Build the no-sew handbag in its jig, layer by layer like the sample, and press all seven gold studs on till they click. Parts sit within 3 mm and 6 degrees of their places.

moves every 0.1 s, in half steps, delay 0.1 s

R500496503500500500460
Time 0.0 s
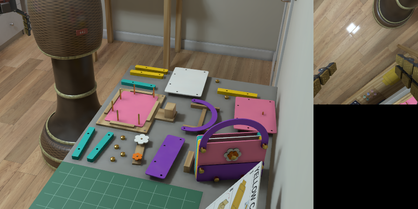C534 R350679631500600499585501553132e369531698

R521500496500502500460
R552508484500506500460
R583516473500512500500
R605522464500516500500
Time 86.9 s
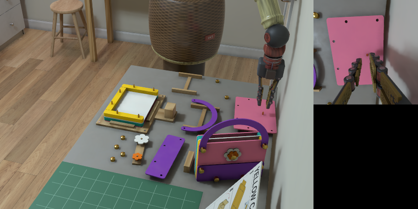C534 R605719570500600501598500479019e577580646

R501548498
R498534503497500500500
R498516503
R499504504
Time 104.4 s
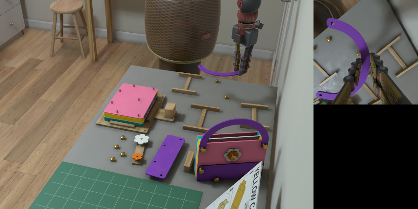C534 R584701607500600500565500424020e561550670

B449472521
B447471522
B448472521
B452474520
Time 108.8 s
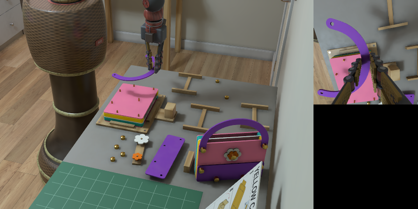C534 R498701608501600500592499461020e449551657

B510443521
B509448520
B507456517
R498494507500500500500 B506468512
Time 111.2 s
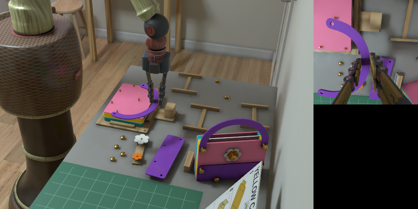C534 R500700552501600500598499482020e442550586

hold
hold
hold
R510510527500496500500
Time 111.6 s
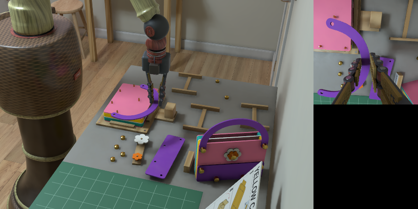C534 R500701551501600500598499482020e442550586

R521524551500492500500
R532536573500486500500
R541540585500482500500
R539542588500482500500
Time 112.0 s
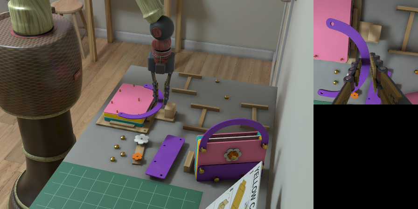C534 R506707563500600500599500490020e447553590

R535536578502486498500
R523528559502490498500
R514516538502494498500
R506506517
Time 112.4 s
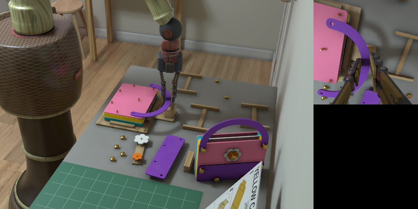C534 R513715579500600500600500499020e455559598

hold
hold
R498496498
hold
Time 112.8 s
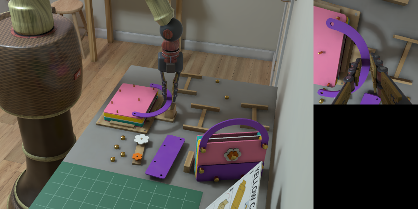C534 R513716580501600501600499500020e456560599

hold
R498496498
R497496497
hold
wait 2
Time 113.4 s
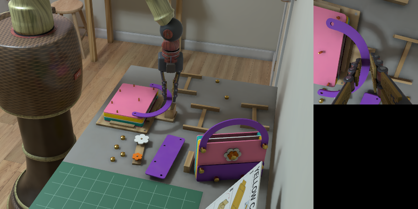C534 R514715580501600501600499500020e456560599

R503504516500496500500
R510510529500494500500
R509512525
R502510512
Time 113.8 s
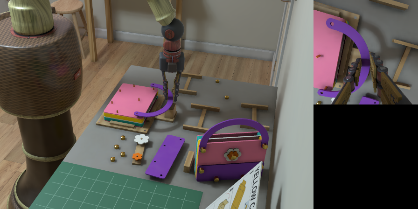C534 R515717583500600500600500502020e457561601

R497510503
R496508499
R498508498502500498500
R498506498
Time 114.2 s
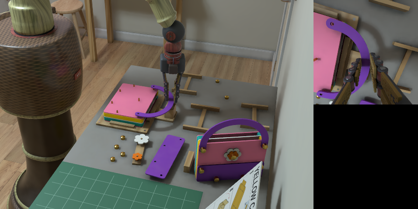C534 R515720584500600500600500503020e458563601

R498506498
R498504500
R498504500
hold
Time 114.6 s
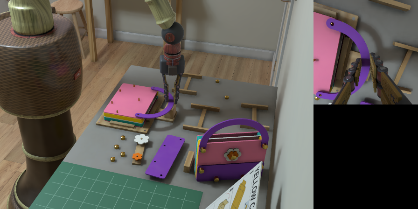C534 R516721584501600500600499503020e459564601

hold
R498498498500500500500
hold
hold
hold
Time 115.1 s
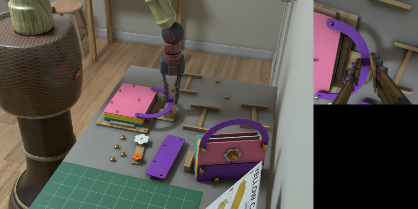C534 R516721584501600500600499503020e459564601

R498496498
hold
hold
hold
R498496498500500500515
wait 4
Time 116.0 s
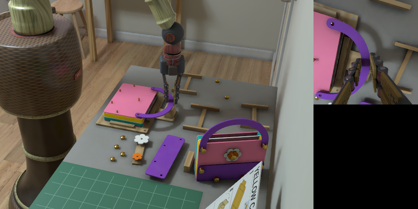C534 R516721584501600500600499503022e459564601

hold
hold
hold
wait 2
R496482493502502500540
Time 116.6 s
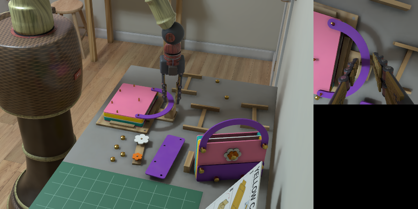C534 R516721584501600500600499503035e459564601

R496470480502504500540
R495466448500508500540
R489476419500512502540
R489488400500514502540
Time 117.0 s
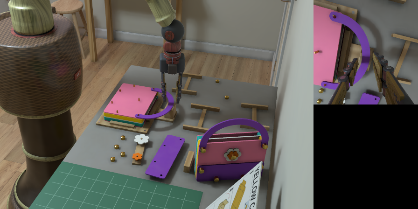C534 R515716576501600500600499498039e457562598

R490498394500516500540
R490504394500518500540
R488506396500520500533
R489508398498520500500
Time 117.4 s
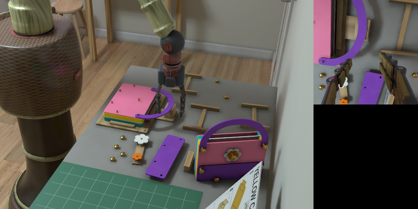C534 R513716553500600501599500486072e454565586

R489508398498520500500
R489512398498518500500
R489512398498518500500
R492512404498516500500
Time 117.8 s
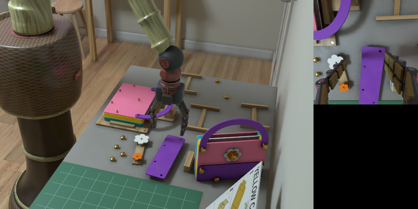C534 R511719531500600501596501471092e453572573

R492510416498512498500
R493506438498508498500
R494502460
R496498482498502500500
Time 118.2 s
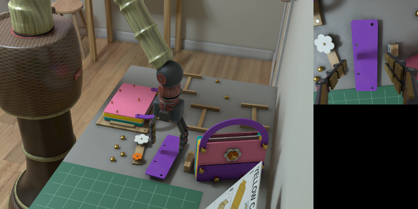C534 R509722513500600502593500463092e451579563

hold
hold
hold
hold
